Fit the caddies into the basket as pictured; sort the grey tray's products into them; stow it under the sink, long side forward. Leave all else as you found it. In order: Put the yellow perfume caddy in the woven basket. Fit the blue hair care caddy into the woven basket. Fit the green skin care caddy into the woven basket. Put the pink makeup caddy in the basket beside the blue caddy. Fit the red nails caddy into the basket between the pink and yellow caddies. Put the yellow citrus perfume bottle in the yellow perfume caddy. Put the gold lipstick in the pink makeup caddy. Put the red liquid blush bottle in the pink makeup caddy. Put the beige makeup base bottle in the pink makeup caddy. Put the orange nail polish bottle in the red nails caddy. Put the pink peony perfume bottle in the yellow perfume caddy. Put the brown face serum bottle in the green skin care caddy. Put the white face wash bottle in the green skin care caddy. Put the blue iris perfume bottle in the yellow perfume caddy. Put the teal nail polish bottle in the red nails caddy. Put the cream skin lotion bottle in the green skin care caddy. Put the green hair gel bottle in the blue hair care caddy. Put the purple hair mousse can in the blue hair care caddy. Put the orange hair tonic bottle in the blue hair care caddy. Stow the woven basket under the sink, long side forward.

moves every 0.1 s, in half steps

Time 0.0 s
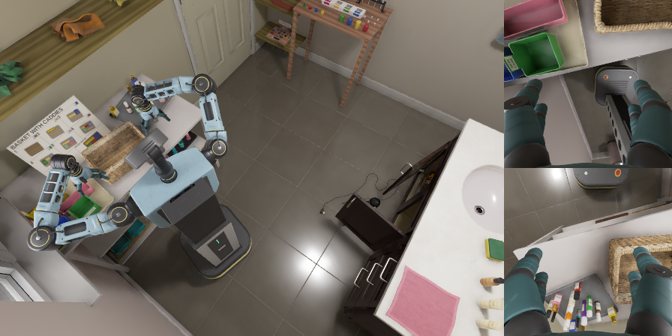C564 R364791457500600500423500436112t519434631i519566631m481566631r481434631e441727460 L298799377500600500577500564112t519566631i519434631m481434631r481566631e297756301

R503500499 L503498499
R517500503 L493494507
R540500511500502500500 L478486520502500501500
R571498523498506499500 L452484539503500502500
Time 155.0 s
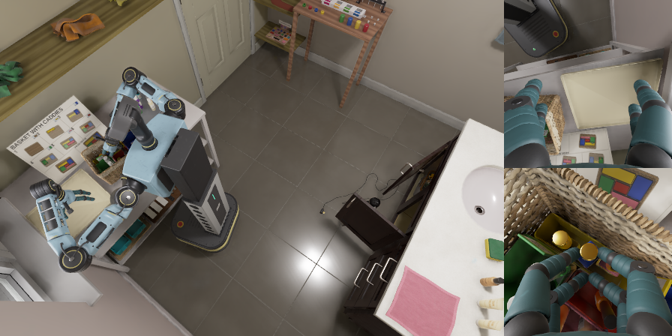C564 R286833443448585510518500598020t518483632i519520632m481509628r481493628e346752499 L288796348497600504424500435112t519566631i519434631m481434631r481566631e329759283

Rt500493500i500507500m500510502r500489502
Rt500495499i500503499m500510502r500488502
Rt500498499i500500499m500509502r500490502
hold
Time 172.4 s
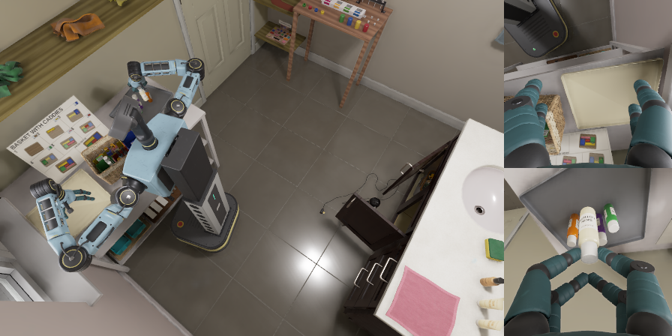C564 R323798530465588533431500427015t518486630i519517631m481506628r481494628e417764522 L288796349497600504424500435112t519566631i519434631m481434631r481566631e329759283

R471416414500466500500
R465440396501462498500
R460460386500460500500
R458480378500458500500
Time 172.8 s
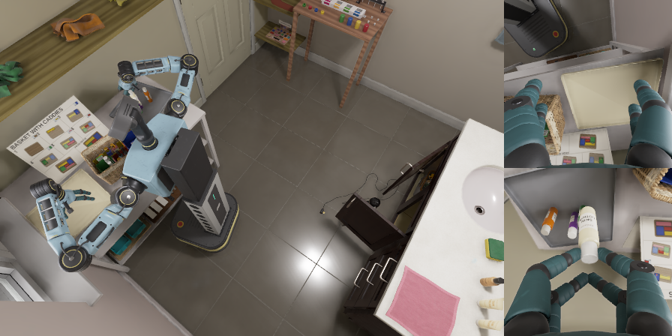C564 R316788512459588525449500414015t518486630i519517631m481506628r481494628e409758524 L288796349497600504424500435112t519566631i519434631m481434631r481566631e329759283

R458490378498456499500e442460502
R458498378498454499500e440456498
R458498378497454501500
R458500378499452502500
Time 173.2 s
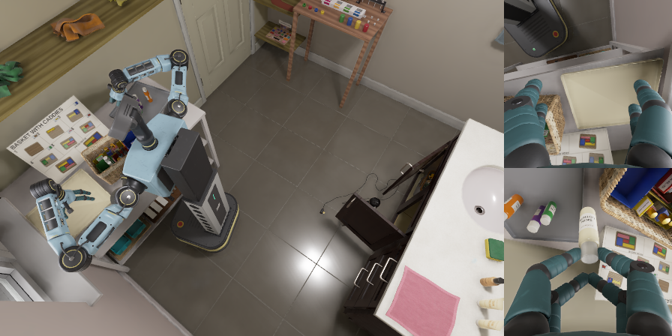C564 R308787490454588513474500403015t518486630i519517631m481506628r481494628e399751524 L288796349497600504424500435112t519566631i519434631m481434631r481566631e329759283

R459500376499452502500
R457500375498450499500
R456500377498450499500e416466476
R456500377497452501500e416466469
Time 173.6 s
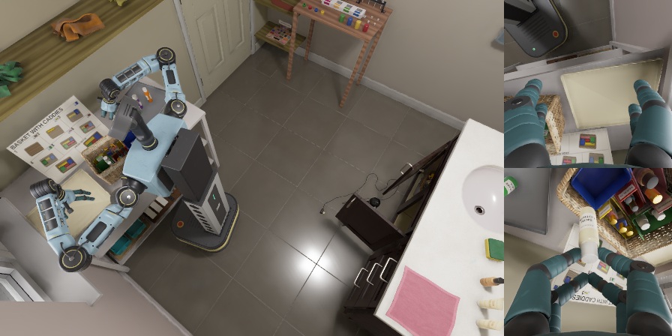C564 R300787468453588499504501400015t518486630i519517631m481506628r481494628e384744521 L288796349497600504424500435112t519566631i519434631m481434631r481566631e329759283

R458500378499452502500e414472464
R459500376499454502500e411476457
R458500378497454501500e411482450
R456500377497456501500
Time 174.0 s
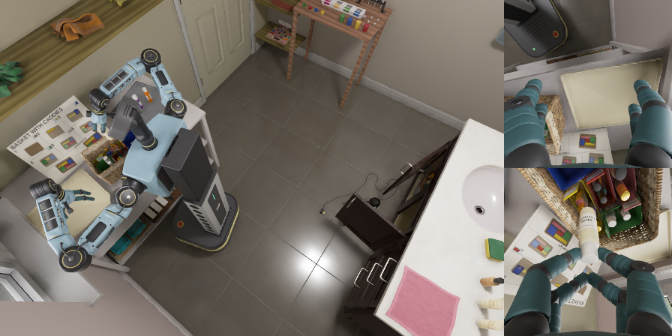C564 R292787446455588486531500405015t518486630i519517631m481506628r481494628e369739513 L288796349497600504424500435112t519566631i519434631m481434631r481566631e329759283

R456502377497458501500
R458508378499460502500
R459522383499464502500
R466550399499468502500
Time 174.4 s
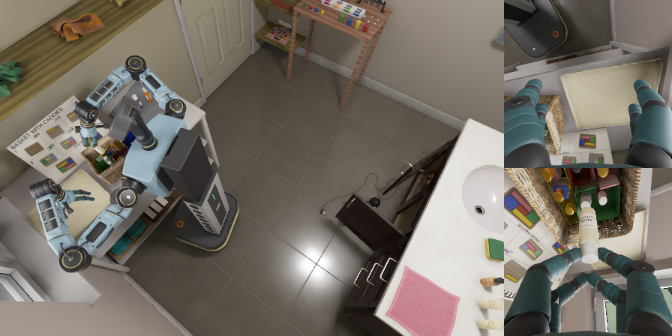C564 R284789425460588476552500415015t518486630i519517631m481506628r481494628e353739502 L288796348497600504424500435112t519566631i519434631m481434631r481566631e329759283

R472576419498472503500
R484584450496478502500e461538471
R494574475497484501500t500512496i500478491
R501548491499490502500
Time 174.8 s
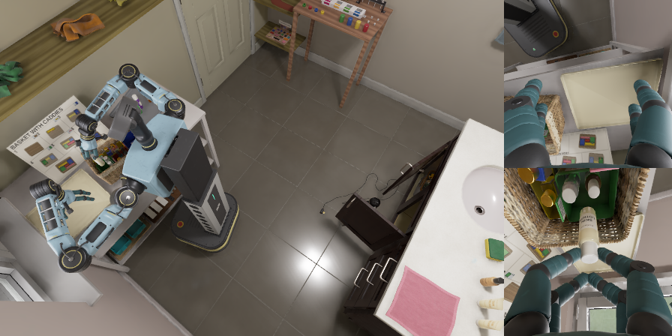C564 R281803416464588470563500422015t518486631i519517631m481506628r481494628e345744495 L288796349497600504424500435112t519566631i519434631m481434631r481566631e329759283

hold
hold
hold
hold
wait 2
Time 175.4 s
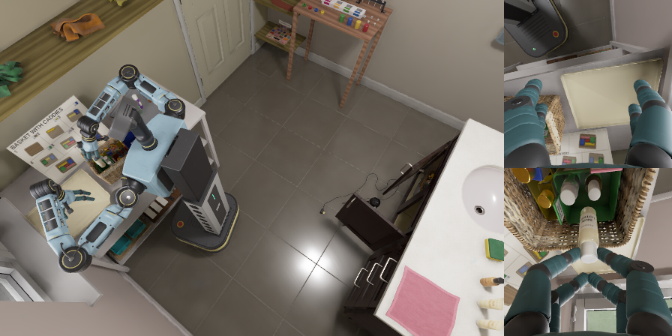C564 R281805416463588470564500423015t518486631i519517631m481506628r481494628e344746495 L288796349497600504424500435112t519566631i519434631m481434631r481566631e329759283

R502498504
hold
hold
hold
R502514504
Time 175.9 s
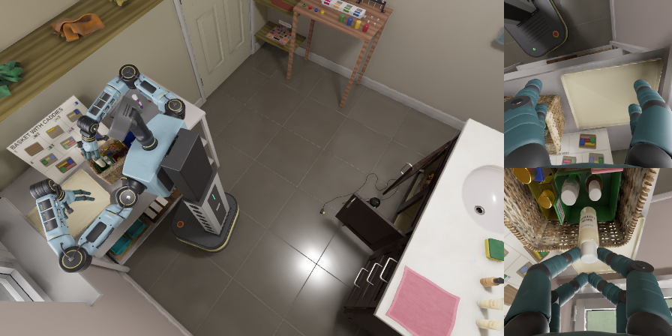C564 R281805416463588470564500423015t518486631i519517631m481506628r481494628e345746495 L288796349497600504424500435112t519566631i519434631m481434631r481566631e329759283

R502534504498500499500
R502560504
R502580504
R503584502
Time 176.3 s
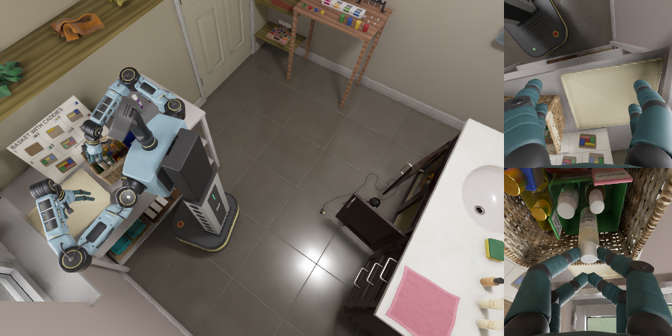C564 R280816417464588469564499423015t518486631i519517631m481506628r481494628e343750495 L288796349497600504424500435112t519566631i519434631m481434631r481566631e329759283

R503578502
R504560500
R503546502t500510497i500484494m500493497r500507497
R503526502t500503499i500494498m500497499r500502499
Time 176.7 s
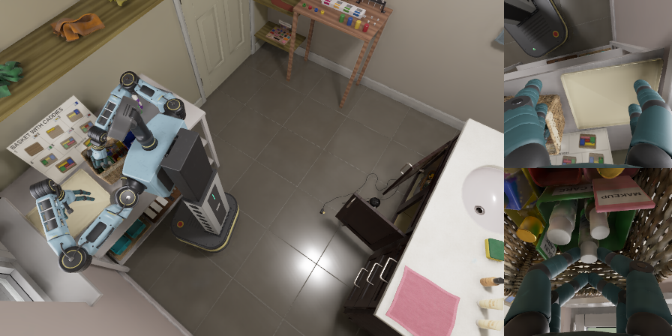C564 R281827416464588469564499423015t518485631i519517631m481506628r481494628e342756495 L288796348497600504424500435112t519566631i519434631m481434631r481566631e329759283

Rt500499500i500501500m500501500r500499500
Rt500497500i500503500m500503500r500497500
Rt500495500i500505500m500505500r500495500
Rt500493500i500507500m500510502r500489502
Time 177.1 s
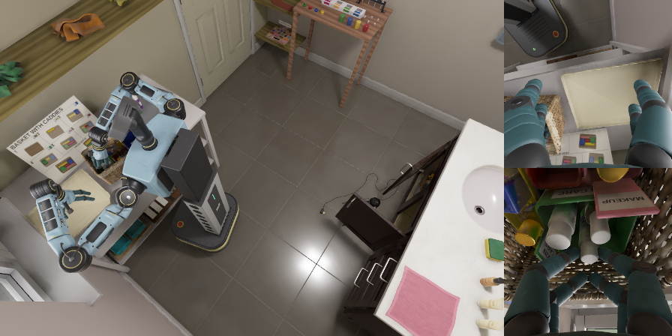C564 R281828417464588469564499423024t518481632i519521631m481510628r481490628e342757494 L288796348497600504424500435112t519566631i519434631m481434631r481566631e329759283

Rt500495500m500511503r500489503
Ri500501500m500510502r500490502
Ri500498500
Rt500501500m500504501r500496501
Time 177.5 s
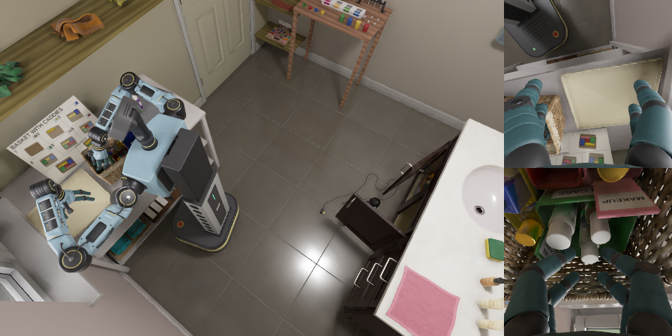C564 R281828417464588469564499423029t518477632i519523631m481521630r481479631e342757494 L288796349497600504424500435112t519566631i519434631m481434631r481566631e329759283

hold
hold
R502476501e501484498
R502450504t500495500i500505500m500505500r500494500e507472504
R506420518503496499500t500494500m500506500e518460516
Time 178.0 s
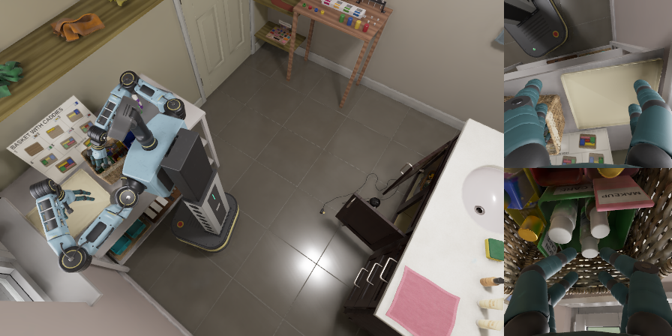C564 R281824417464588469564499423030t518477632i519523631m481523631r481477631e342754495 L288796349497600504424500435112t519566631i519434631m481434631r481566631e329759283

R511408535504492498500e528460527
R518426570505488496500
R522458601504486493500
R527484620504486493500
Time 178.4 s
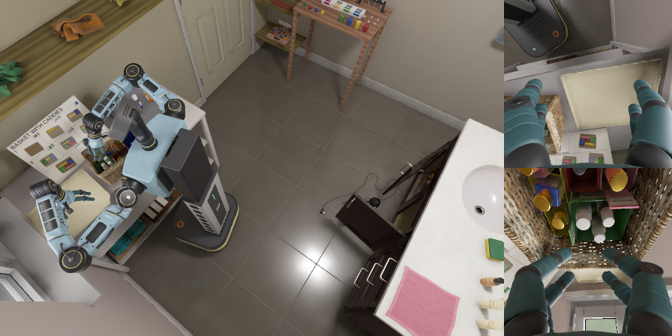C564 R283811427467589469568500427039t518472632i519527631m481528631r481472631e349749502 L288796348497600504424500435112t519566631i519434631m481434631r481566631e329759283

R529496628507484493500
R529498628509482494500
R529500628510482492500
R529500628510482492500
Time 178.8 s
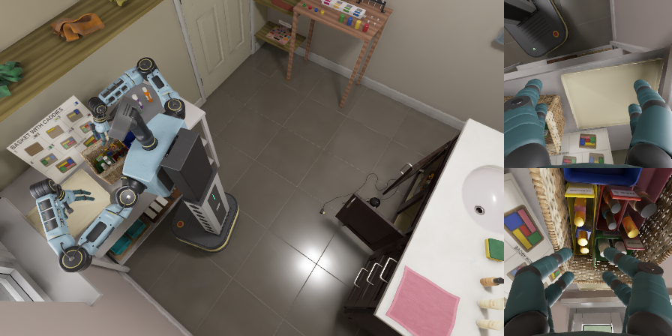C564 R288811450474592470575500434039t518472632i519527631m481528631r481472631e362752513 L288796349497600504424500435112t519566631i519434631m481434631r481566631e329759283

R530500629511480490500
R530500629511480490500e551506527
R530500629512480491500e546504521
R529500628511480493500e545502518
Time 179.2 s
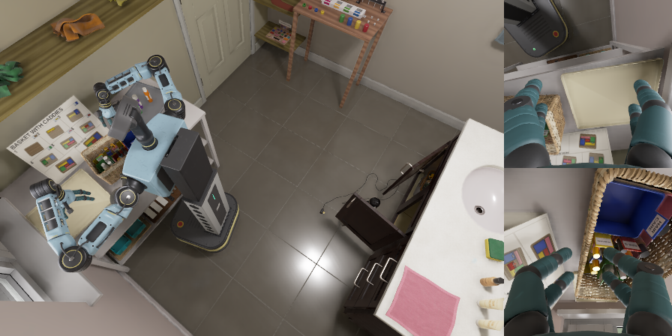C564 R293810472482594473582500443039t518472632i519527631m481528631r481472631e372754519 L288796349497600504424500435112t519566631i519434631m481434631r481566631e329759283

R529502628511480493500
R528500630511480493500
R530502629511482493500
R530500629510482495500
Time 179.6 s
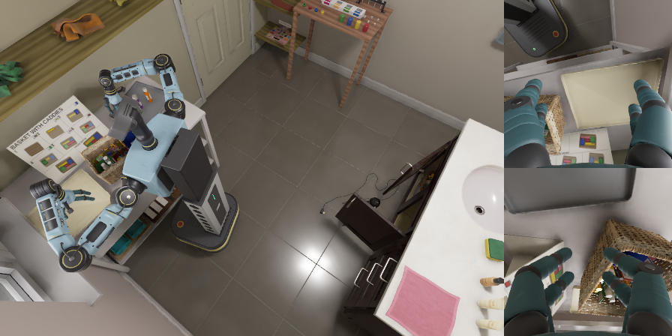C564 R298811495488597477589500454039t518472632i519527631m481528631r481472631e380755522 L288796349497600504424500435112t519566631i519434631m481434631r481566631e329759283

R530504627510484495500
R527516623509484496500
R526534610509488496500
R519550580508490498500
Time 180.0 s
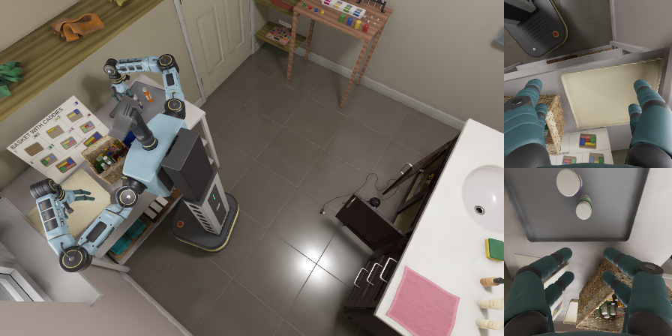C564 R302813517493598480593499462039t518472632i519527631m481528631r481472631e383757523 L288796349497600504424500435112t519566631i519434631m481434631r481566631e329759283

R512556545508494498500
R507540519506496499500
R504520505
hold
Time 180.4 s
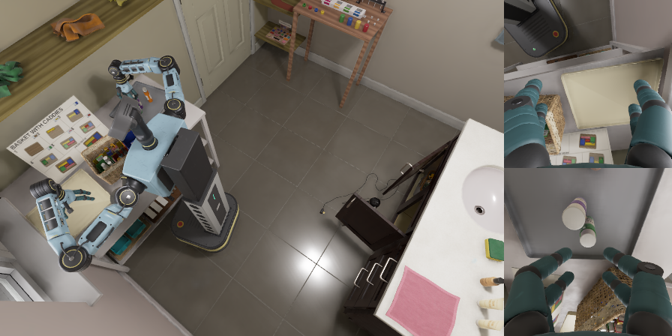C564 R304821523494598483594499465039t518472632i519527631m481528631r481472631e383759523 L288796349497600504424500435112t519566631i519434631m481434631r481566631e329759283

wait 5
R501500498
hold
hold
hold
R504518498e498498499
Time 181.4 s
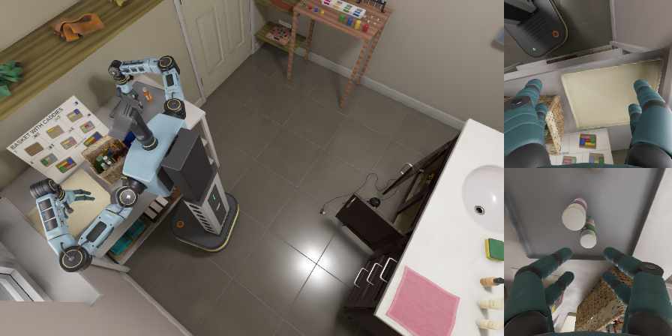C564 R304821523494598483594500465039t518472632i519527631m481528631r481472631e383759523 L288796349497600504424500435112t519566631i519434631m481434631r481566631e329759283

R505536496499500502500
R502548497
R501548498t500507500i500494500m500494500r500506500
R503534499t500513500i500488500m500488500r500512500
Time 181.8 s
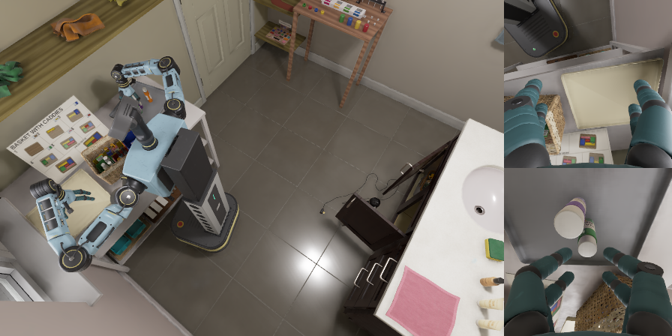C564 R304828522494598483594500465037t518474632i519526631m481527631r481473631e382761523 L288796349497600504424500435112t519566631i519434631m481434631r481566631e329759283

R503518499t500513500i500488500m500488500r500512500
Rt500503499i500496499m500496499r500504499
Rt500506497i500490497m500492497r500508497
Rt500511495i500483493m500486494r500514494
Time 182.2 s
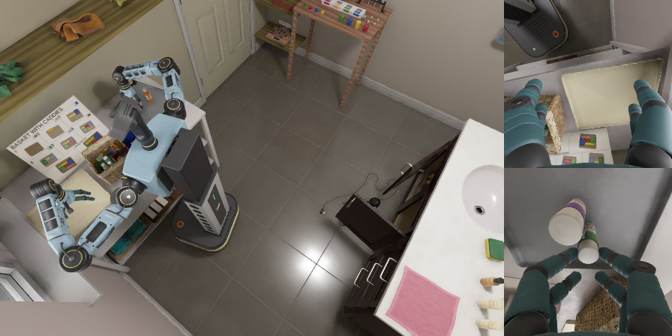C564 R304831522494598483594500465021t518482631i519519631m481517630r481483630e382761523 L288796349497600504424500435112t519566631i519434631m481434631r481566631e329759283

Rt500513495i500480492m500483493r500517493
Rm500488495r500512495
R501496498t500514495i500480492m500493497r500507497
R501486498
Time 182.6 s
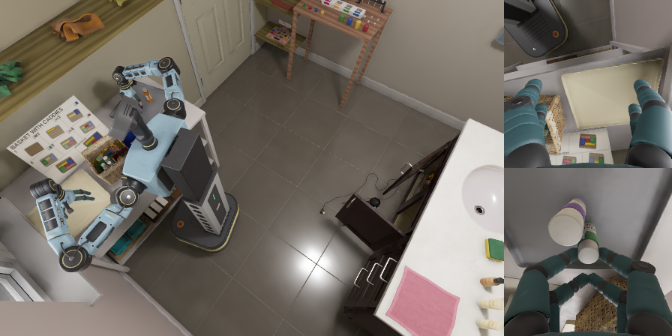C564 R304831522494598483594500465019t518483631i519518631m481506626r481494627e382761523 L288796349497600504424500435112t519566631i519434631m481434631r481566631e329759283

R503470499t500513495
R503442499
R503416499
R507392493500502500500
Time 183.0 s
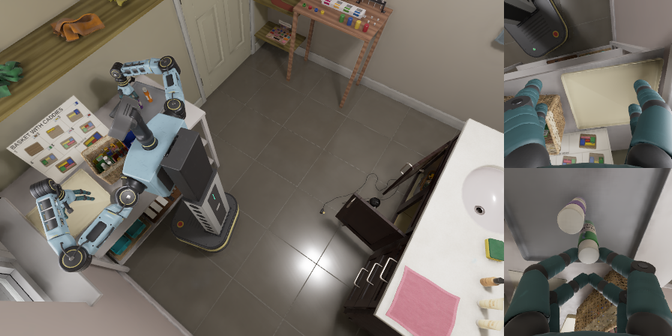C564 R304822522493598483594500465019t518483630i519518631m481506627r481494627e383759523 L288796349497600504424500435112t519566631i519434631m481434631r481566631e329759283

R515382483501504498500
R527382465500508500500
R540390447500510500500
R556408429498512499500
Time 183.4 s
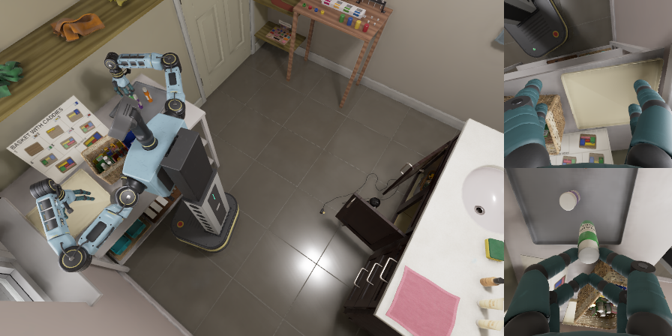C564 R308802517492598484592501461019t518483630i519518631m481506627r481494627e388755524 L288796349497600504424500435112t519566631i519434631m481434631r481566631e329759283

R564424415499514497500e546482502
R568442401499514497500
R565456392498516499500
R558472383498516499500
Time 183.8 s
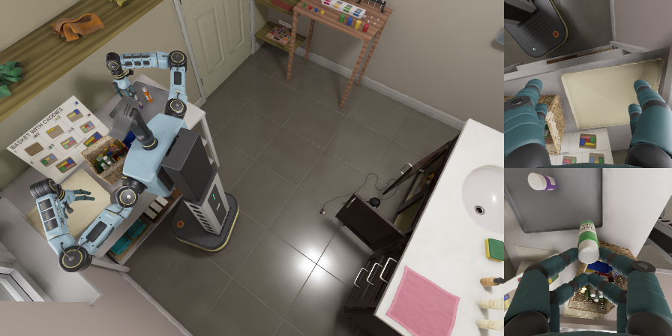C564 R319790501491598485588501453019t518483630i519518631m481506627r481494627e397753524 L288796349497600504424500435112t519566631i519434631m481434631r481566631e329759283

R542484378498516499500
R517492374497516498500
R489498373497516498500
R459504380497516498500e411458480
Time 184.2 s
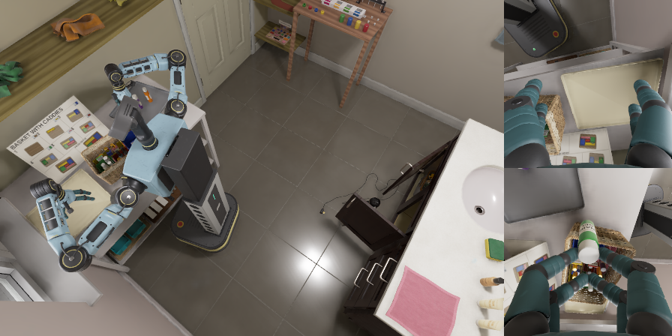C564 R322788479489598486583501444019t518483630i519518631m481506627r481494627e393750523 L288796349497600504424500435112t519566631i519434631m481434631r481566631e329759283

R440514392498514499500e400456471
R443546420497512501500
R459580449497512501500
R481590474
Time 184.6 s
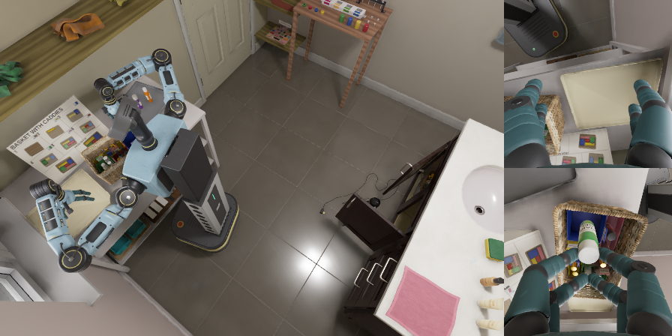C564 R312795464489598486578500438019t518483630i519518631m481506627r481494627e378745519 L288796348497600504424500435112t519566631i519434631m481434631r481566631e329759283

R496580491499506502500
R501550498
R503522499499502502500
hold
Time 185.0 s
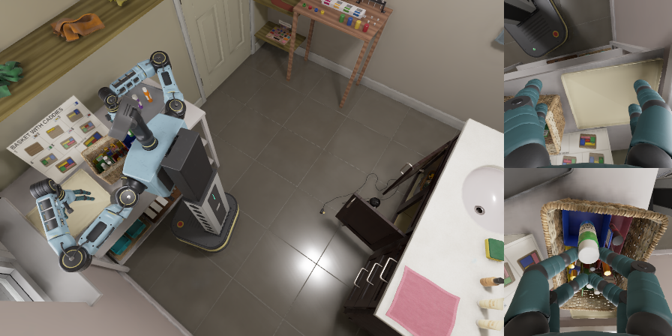C564 R311806463488598486577500436019t518483630i519518631m481506627r481494627e376749520 L288796349497600504424500435112t519566631i519434631m481434631r481566631e329759283

R503500499
hold
hold
hold
R498514496
